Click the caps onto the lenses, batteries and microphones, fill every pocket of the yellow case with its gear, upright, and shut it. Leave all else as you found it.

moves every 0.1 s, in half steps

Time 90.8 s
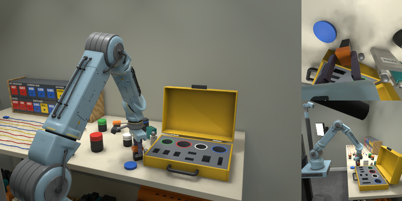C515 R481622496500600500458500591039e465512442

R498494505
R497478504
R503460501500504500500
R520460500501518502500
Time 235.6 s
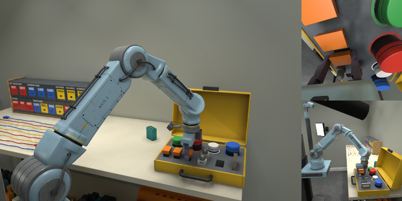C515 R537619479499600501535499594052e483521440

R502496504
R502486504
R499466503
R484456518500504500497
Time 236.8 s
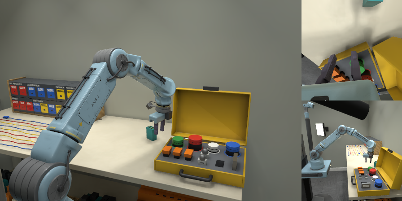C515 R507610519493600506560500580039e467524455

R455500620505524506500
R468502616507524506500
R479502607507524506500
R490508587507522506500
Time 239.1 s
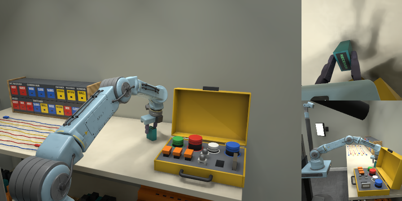C515 R500624548489598514578500563039e466552473

R500498500500500500461
hold
R500500500
hold
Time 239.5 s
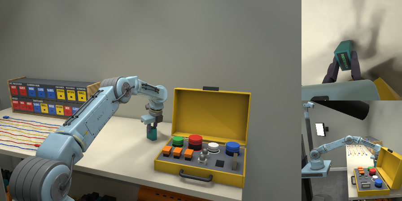C515 R500623548489598514578500563027e466552473

hold
hold
hold
hold
R500476500
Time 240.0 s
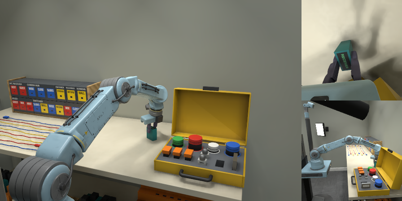C515 R500623548489598514578500563027e466552473

R501448497
R504424489
R510420475
R523426450500512500500
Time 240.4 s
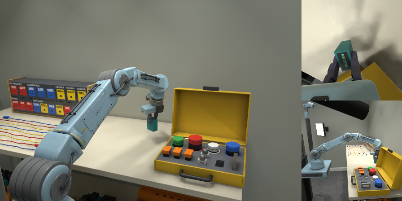C515 R501608544489598514578500562027e466544469

R533436425500524500500
R543456403500530500500
R548476389500532500500
R553484382498534501500
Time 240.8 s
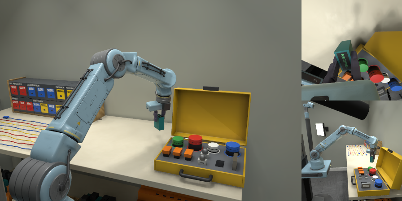C515 R511600523492598517590500543027e465526457

R556484383498534501500
R560486388500534500500
R568486391500534500500
R575484396498534501500
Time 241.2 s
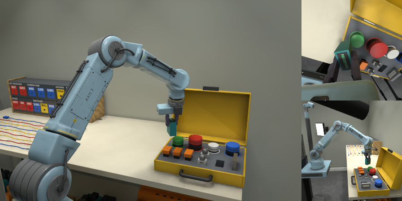C515 R525596498497598518598500518027e466515445

R580484403498532501500e532484459
R587486407500532500500
R594484412500532500500
R599486419500534500500
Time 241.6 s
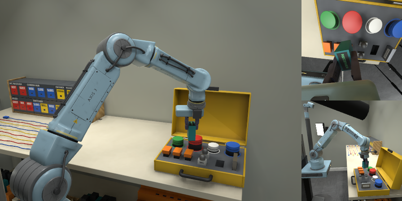C515 R544593479501598518600501494027e474513437

R600490425499534498500
R595504429499534498500
R582524440500532500500
R561548456500524500500
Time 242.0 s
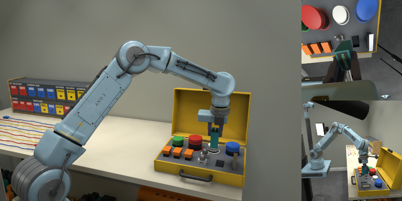C515 R564596465505598517595501469027e485519435

R538564473500512500500
R516564488500506500500
R505552496
R499528498
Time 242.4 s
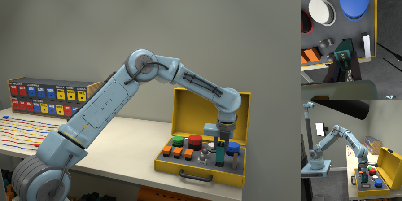C515 R567608462505598517594501465027e492525436

R500510500
R500500500
hold
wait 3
R500502500500502500500
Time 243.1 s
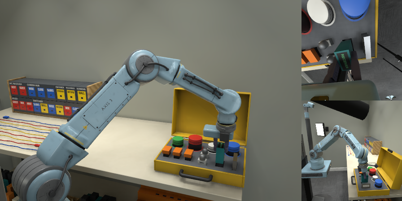C515 R567609462506598517594501465027e492526436

R500506500
R500510500
R500510500
R500510500
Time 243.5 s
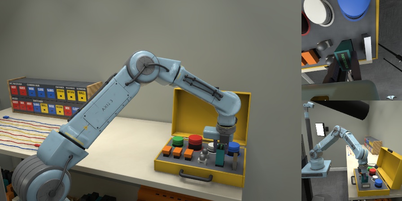C515 R567611462506598517594501465027e492527437

R500510500
R500510500
R500510500
R500510500
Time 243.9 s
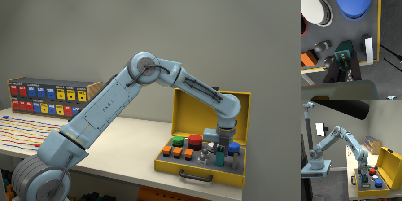C515 R567613462506598517594501465027e493527437

R500510500
R500508500
R500508500
R500510500
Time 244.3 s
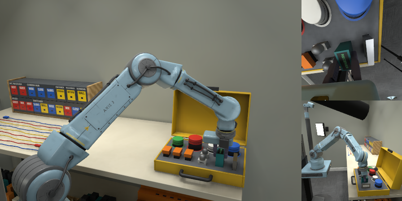C515 R567615462506598517594501465027e493528438

R500510500
R500510500
R500510500
R498510501
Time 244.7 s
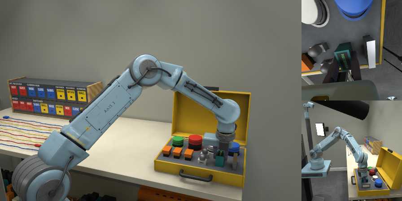C515 R567617462506598517593501465027e494529438

R498510501
R500510500
R500510500
R500508500
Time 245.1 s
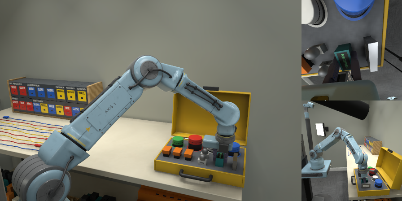C515 R567620462506598517594501465027e495530438

hold
hold
R500500500500500500510
R500500500500500500508
hold
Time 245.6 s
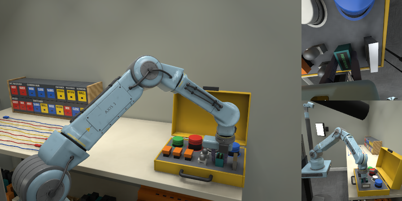C515 R567620462506598517594501465036e495530438

hold
hold
R502500499
R504494498
R504474498
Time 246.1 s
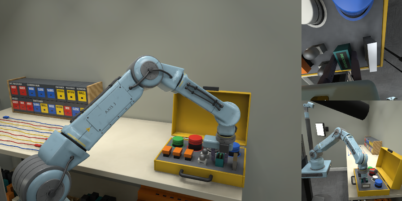C515 R567619462505598517594501465035e495530438

R503452501500500500494
R502430514505500497500
R505416531513500494483
R508402549520500491500
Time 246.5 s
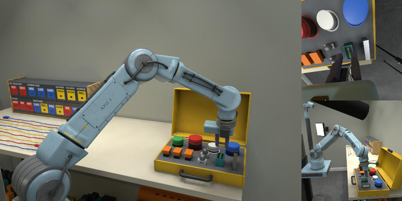C515 R568603466508597523594500465017e491525436

R511398566526500490484
R510398579528500489500
R505402586528500489492
R500408595526500490500
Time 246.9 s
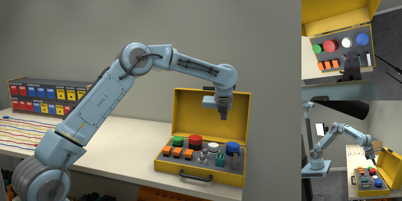C515 R570581484516589542593500464000e487520434

R497416598524500491500
R494422605521500492500
R490428606519500493500
R486430608518500492500
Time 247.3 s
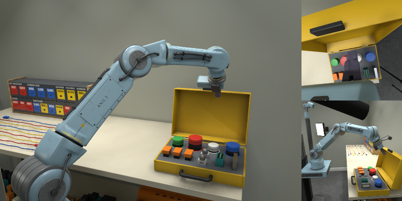C515 R568564506520581555593501464000e486522439

R486434608518500492500
R486444606521500492500
R488460598521500492500
R494490567514500493500
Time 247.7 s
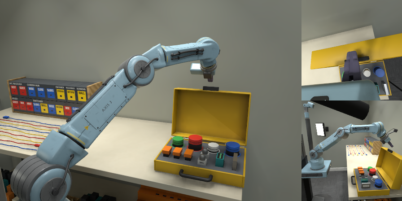C515 R565553526524572565593501464000e488531446

R498518534509500496500
R501520511
hold
R500500500
hold
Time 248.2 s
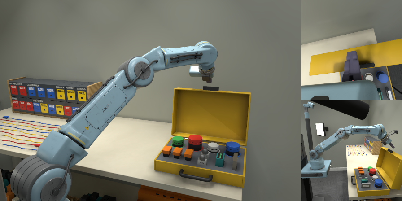C515 R565556530526569568593501464000e487532448

hold
hold
R498516496500498500500
R496530491
R495524485
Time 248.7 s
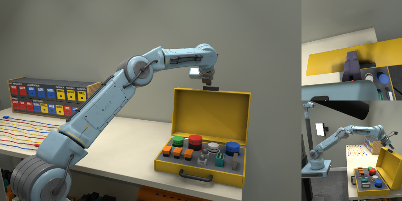C515 R564559530525569568594501465000e486530447

R492512477
R489502472502500499500
R488496464504500498500
R481494445506500499500
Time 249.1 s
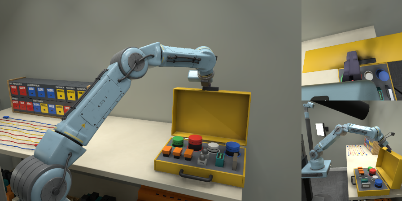C515 R562560524526568569594500465000e482523443

R475494428508500498500
R472500416510500498500e473430422
R472504412509500496500
R472512412509500496500
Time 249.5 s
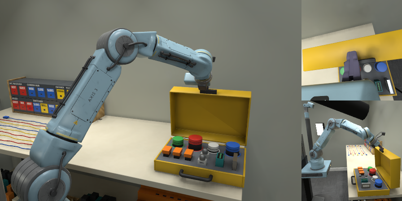C515 R556559507527562574594500465000e476508428

R471516414510500498500
R472524416510500498500
R471528419512500497500
R472536421512500497500
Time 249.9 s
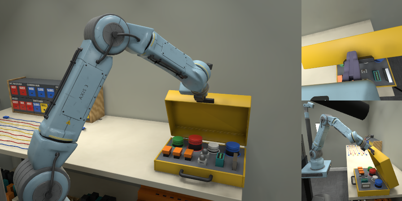C515 R549564490529555579594501465000e472500413

R473542424509500496500
R476546430509500496500
R475552432510500498500
R477558438511500495500
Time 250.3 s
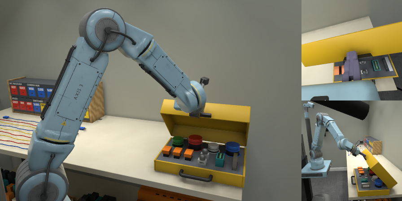C515 R544574474530548582594501465000e471498405

R479564441511500495500
R482568447509498496500
R482574451509498496500
R484576457509500496500
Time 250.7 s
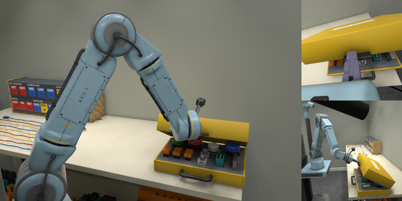C515 R540588462531540586594500465000e479501403

R485580463510500498500
R489578472507500497500
R490572478504500498500
R493560486
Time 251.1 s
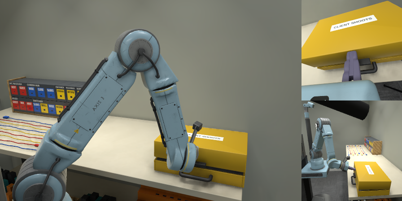C515 R537605455533534588594501465000e493511404

R498548490
R497536495
R498526496
R499520498
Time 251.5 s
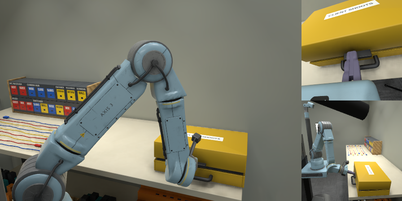C515 R536613454533534588594501465000e500517405

R500516500
R500518500500500500500
R500518500
R500512500
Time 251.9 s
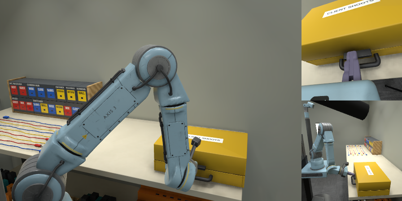C515 R536616453533533588594500465000e503520405

hold
hold
R494500483
R487490467496500502510
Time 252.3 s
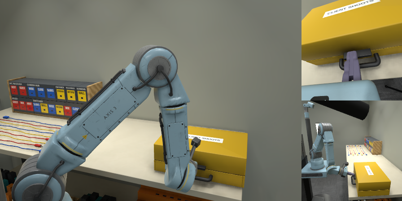C515 R536616453533533588594500465000e503519404

R482472453493500503513
R481454449489500505536e448444465
R480442443485500505500
R478434439481500507540
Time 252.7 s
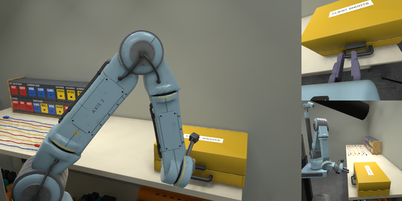C515 R532607441532541586594500465024e492508397

R476430439480500509535
R478432439480500509535
R483444449483500506500
R487458462486500504500
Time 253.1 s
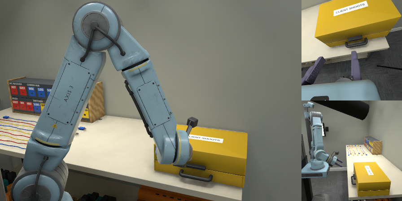C515 R527593428529554579594500465072e471495391

R494478478
hold
R501500502
hold
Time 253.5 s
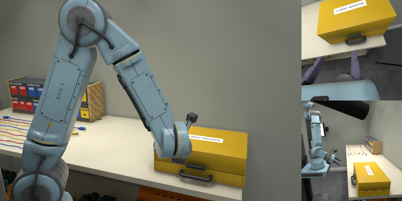C515 R526590426528557577594500465072e467494390

hold
hold
hold
hold
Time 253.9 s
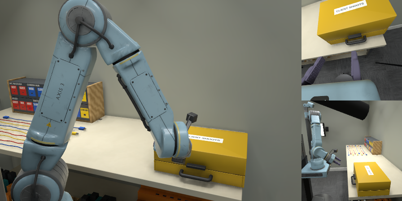C515 R526590426529557577594500465072e467494390

hold
hold
hold
hold
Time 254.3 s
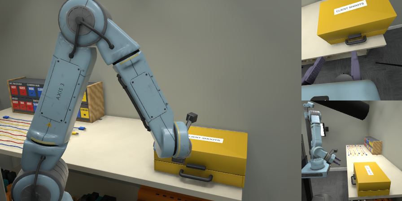C515 R526590426528557577594500465072e467494390

done
